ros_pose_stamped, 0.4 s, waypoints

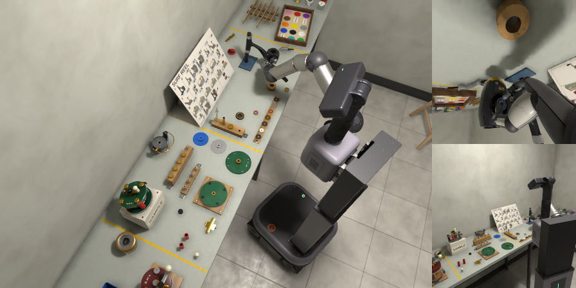R 618 -330 113, 36 -93 0, 60 23 -77, 9, tips 15 23 91, 15 53 92, 6 38 53, -9 36 47. Base. Camera -141 798 1515, 36 -34 -87, -68 -73 0
pose: {position: {x: 0.6180, y: -0.3304, z: 0.1126}, orientation: {x: 0.116, y: 0.697, z: -0.609, w: 0.361}}
gripper: {position: 0.0094}
thumb: {thumb_x: 0.0149, thumb_y: 0.0234, thumb_z: 0.0907}
index: {index_x: 0.0146, index_y: 0.0530, index_z: 0.0921}
middle: {middle_x: 0.0056, middle_y: 0.0379, middle_z: 0.0531}
ring: {ring_x: -0.0085, ring_y: 0.0357, ring_z: 0.0471}
base: {forward: 0.0000, left: 0.0000, turn_left: 0.000}

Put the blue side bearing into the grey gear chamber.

pose: {position: {x: 0.6199, y: -0.3347, z: 0.1125}, orientation: {x: 0.115, y: 0.697, z: -0.609, w: 0.361}}
gripper: {position: 0.0088}
thumb: {thumb_x: 0.0148, thumb_y: 0.0224, thumb_z: 0.0907}
index: {index_x: 0.0146, index_y: 0.0541, index_z: 0.0921}
middle: {middle_x: 0.0056, middle_y: 0.0369, middle_z: 0.0542}
ring: {ring_x: -0.0085, ring_y: 0.0357, ring_z: 0.0470}
base: {forward: 0.0002, left: -0.0003, turn_left: -0.001}
